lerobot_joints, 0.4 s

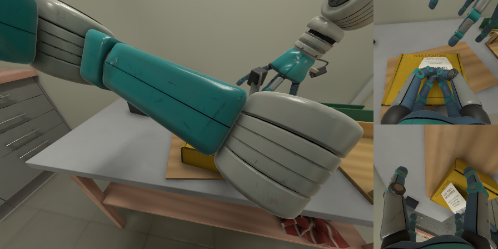R joints 109 31 -130 79 -24 29 43, 552 -79 175, 13 40 -91, -94 33 1, 126, tips 0 -73 123, 73 0 123, 0 73 123, -73 0 123. L joints 67 11 -91 106 6 -103 -117, 430 -20 140, 86 -1 -51, 35 -71 61, 0, tips 0 6 123, 7 0 123, 0 -7 123, -6 0 124. Torso joints 511. Base. Head 17 35. Camera 160 26 321, 78 24 -58, 30 -96 0
{"right_j1.pos": 108.7, "right_j2.pos": 31.3, "right_j3.pos": -129.8, "right_j4.pos": 78.6, "right_j5.pos": -23.8, "right_j6.pos": 29.0, "right_j7.pos": 42.9, "right_grip.pos": 100, "right_thumb_x.pos": 0.0, "right_thumb_y.pos": -73.0, "right_thumb_z.pos": 123.0, "right_index_x.pos": 72.6, "right_index_y.pos": 0.0, "right_index_z.pos": 123.1, "right_middle_x.pos": 0.0, "right_middle_y.pos": 72.8, "right_middle_z.pos": 123.2, "right_ring_x.pos": -72.8, "right_ring_y.pos": 0.0, "right_ring_z.pos": 123.1, "left_j1.pos": 67.4, "left_j2.pos": 11.4, "left_j3.pos": -91.3, "left_j4.pos": 106.3, "left_j5.pos": 6.2, "left_j6.pos": -102.5, "left_j7.pos": -116.8, "left_grip.pos": 0, "left_thumb_x.pos": 0.0, "left_thumb_y.pos": 6.1, "left_thumb_z.pos": 123.3, "left_index_x.pos": 6.7, "left_index_y.pos": 0.0, "left_index_z.pos": 122.6, "left_middle_x.pos": 0.0, "left_middle_y.pos": -7.1, "left_middle_z.pos": 123.0, "left_ring_x.pos": -6.3, "left_ring_y.pos": 0.0, "left_ring_z.pos": 123.6, "t1.pos": 510.6, "forward.pos": 0.0, "left.pos": 0.0, "turn_left.pos": 0.0, "pan.pos": 17.2, "tilt.pos": 35.5}

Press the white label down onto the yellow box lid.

{"right_j1.pos": 108.9, "right_j2.pos": 20.8, "right_j3.pos": -129.1, "right_j4.pos": 71.7, "right_j5.pos": -22.4, "right_j6.pos": 28.8, "right_j7.pos": 48.6, "right_grip.pos": 100, "right_thumb_x.pos": 0.0, "right_thumb_y.pos": -73.9, "right_thumb_z.pos": 122.7, "right_index_x.pos": 72.6, "right_index_y.pos": 0.0, "right_index_z.pos": 123.0, "right_middle_x.pos": 0.0, "right_middle_y.pos": 72.7, "right_middle_z.pos": 123.3, "right_ring_x.pos": -73.1, "right_ring_y.pos": 0.0, "right_ring_z.pos": 123.3, "left_j1.pos": 65.4, "left_j2.pos": 10.1, "left_j3.pos": -94.1, "left_j4.pos": 105.1, "left_j5.pos": 3.9, "left_j6.pos": -102.4, "left_j7.pos": -114.9, "left_grip.pos": 0, "left_thumb_x.pos": 1.0, "left_thumb_y.pos": -7.9, "left_thumb_z.pos": 115.3, "left_index_x.pos": -9.2, "left_index_y.pos": 0.0, "left_index_z.pos": 112.3, "left_middle_x.pos": 2.0, "left_middle_y.pos": 7.0, "left_middle_z.pos": 114.9, "left_ring_x.pos": 12.7, "left_ring_y.pos": -1.0, "left_ring_z.pos": 111.6, "t1.pos": 510.6, "forward.pos": 0.1, "left.pos": 0.0, "turn_left.pos": 0.0, "pan.pos": 17.2, "tilt.pos": 35.5}
